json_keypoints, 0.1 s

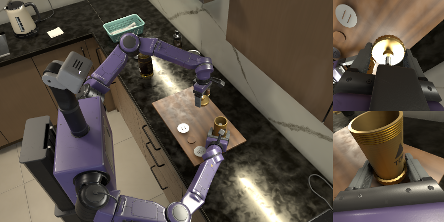R 630 114 34, 43 84 -34, 89 -46 0, 71. L 581 261 130, -1 0 -100, 71 71 -1, 70. Base. Camera 288 -726 1193, 7 67 -74, 98 -18 -7
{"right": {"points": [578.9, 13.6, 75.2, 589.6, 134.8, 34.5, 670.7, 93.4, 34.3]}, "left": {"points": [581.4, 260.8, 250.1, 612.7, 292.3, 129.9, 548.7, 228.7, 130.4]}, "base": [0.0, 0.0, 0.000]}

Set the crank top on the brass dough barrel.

{"right": {"points": [579.2, 13.5, 74.5, 594.5, 132.3, 33.4, 666.6, 95.5, 33.6]}, "left": {"points": [595.2, 225.4, 267.0, 597.8, 265.8, 146.7, 591.9, 183.8, 147.2]}}
